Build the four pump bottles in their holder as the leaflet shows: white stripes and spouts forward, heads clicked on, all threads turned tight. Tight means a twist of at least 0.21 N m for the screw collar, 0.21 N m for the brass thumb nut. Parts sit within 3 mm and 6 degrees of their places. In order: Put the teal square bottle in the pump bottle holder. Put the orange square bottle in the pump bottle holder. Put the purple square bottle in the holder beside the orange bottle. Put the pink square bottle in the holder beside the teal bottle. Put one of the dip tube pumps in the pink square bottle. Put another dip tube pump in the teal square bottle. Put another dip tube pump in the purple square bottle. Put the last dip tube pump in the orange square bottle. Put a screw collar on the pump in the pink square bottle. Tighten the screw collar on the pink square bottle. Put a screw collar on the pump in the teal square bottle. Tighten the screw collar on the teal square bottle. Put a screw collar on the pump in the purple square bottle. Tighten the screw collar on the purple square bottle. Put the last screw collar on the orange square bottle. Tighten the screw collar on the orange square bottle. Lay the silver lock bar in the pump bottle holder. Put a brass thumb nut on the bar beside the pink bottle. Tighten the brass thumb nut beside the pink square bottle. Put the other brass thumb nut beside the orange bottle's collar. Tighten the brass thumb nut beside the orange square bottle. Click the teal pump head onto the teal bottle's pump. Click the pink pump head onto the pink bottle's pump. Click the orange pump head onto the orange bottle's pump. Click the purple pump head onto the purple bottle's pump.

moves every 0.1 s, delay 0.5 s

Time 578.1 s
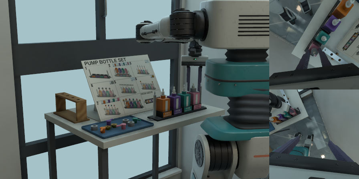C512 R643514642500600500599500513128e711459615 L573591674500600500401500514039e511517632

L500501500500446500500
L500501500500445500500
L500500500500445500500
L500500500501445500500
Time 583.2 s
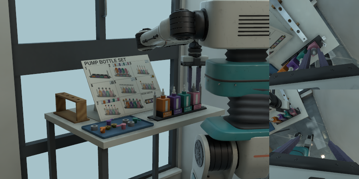C512 R643514642500600500599500513128e711459615 L573591674500600500598500518028e511525631

L500500500500515500500
L500500500500522500500
L500500500500527500500
L500500500500529500500
L500500500500529500500
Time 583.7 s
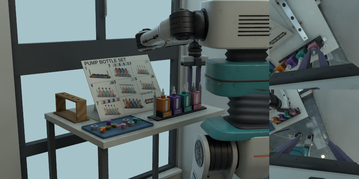C512 R643514642500600500599500513128e711459615 L573591674500600500597500526028e511525631

L501500500500525500500
L501500499500520500510
L501500500500512500500
L501500500
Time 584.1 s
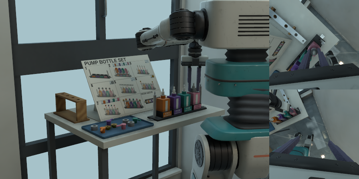C512 R643514642500600500599500513128e711459615 L573591674500600500600500493029e511524631

hold
hold
hold
hold
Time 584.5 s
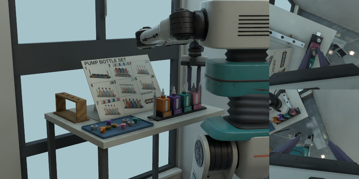C512 R643514642500600500599500513128e711459615 L573591674499600500593501464029e511523631

L499489500
L498477499
L492464495500496500500
L484457489500492500500
L470465479500486500500
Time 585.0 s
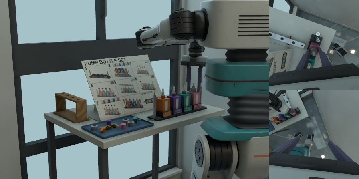C512 R643514642500600500599500513128e711459615 L573591674499600500592500460040e511523631

L459479471499480500500
L453494467499476500500
L451504465499475500500
L450508464499476500500
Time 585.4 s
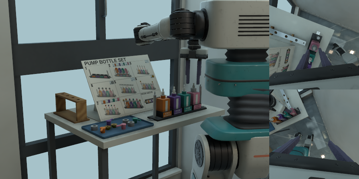C512 R643514643500600500599500513128e711459615 L570579673500600500593500464040e509519631

L450509464499476500500
L451509464499475500500
L451509464498475500500
L451509465498476500500
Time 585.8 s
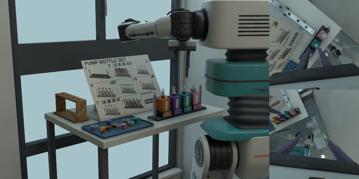C512 R643514642500600500599500513128e711459615 L553572660500600501600500493040e493515621

L451508465499476501500
L451508465499476501500
L452509465499476500500
L454513467500477500500
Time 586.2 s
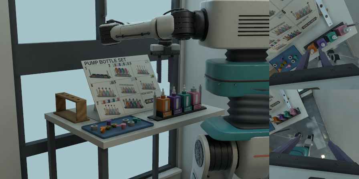C512 R643514642500600500599500513128e711459615 L531575644501600501595499530040e475516599

L457518470500479500500
L465528475499483501500
L473536481499487501500
L483540488500491500500
